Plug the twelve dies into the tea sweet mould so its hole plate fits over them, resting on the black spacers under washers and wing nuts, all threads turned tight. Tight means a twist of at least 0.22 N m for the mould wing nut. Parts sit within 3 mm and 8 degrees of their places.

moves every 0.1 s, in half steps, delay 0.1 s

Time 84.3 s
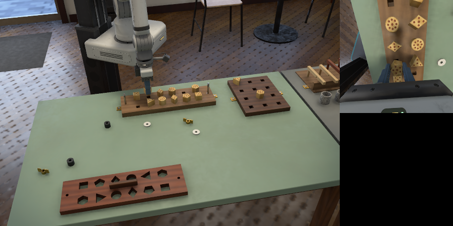C538 R464700549500600500517500401032e458551572

hold
R500500500
R500502500
R501508502
R501516504
R501520502
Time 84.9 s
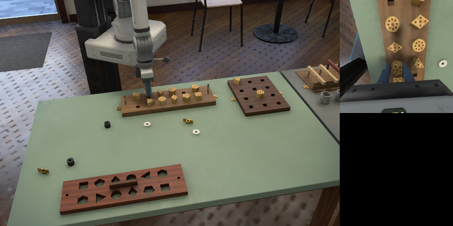C538 R465701549500600500517500401032e458553571

R500518500
R500518500
R500516500
R500510500
hold
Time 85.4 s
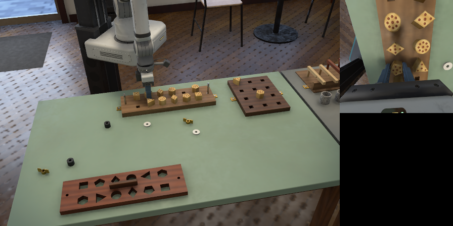C538 R465705549500600500517500401032e460556567

hold
R500504500500500500510
R500504500500500500509
hold
hold
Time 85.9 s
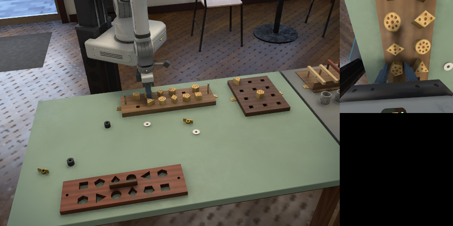C538 R465706549500600500517500401042e460557566

R501486502
R500466500
R509442502
R526426505
R555434511
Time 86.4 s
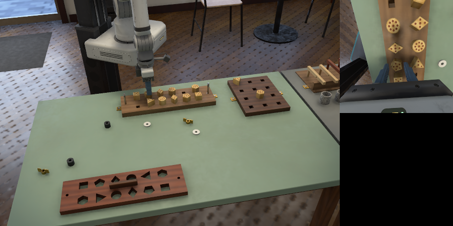C538 R466698549500600500517500401041e458552572

R587462518
R606488520
R615500522
R613500523
R614500524
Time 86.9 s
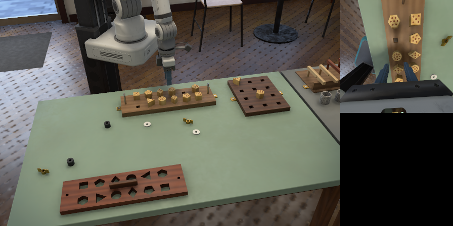C538 R490691554499600500517500401041e468547584

R615502522
R615502522
R613502523
R614500524
R614502524
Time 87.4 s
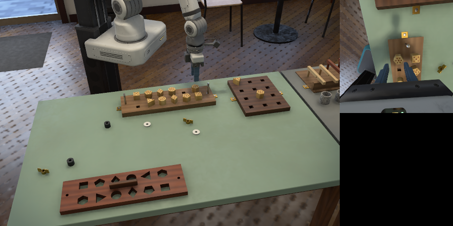C538 R518691560499600500517500401041e484551589

R615502522
R613502523
R613500523
R611502523
R611508521
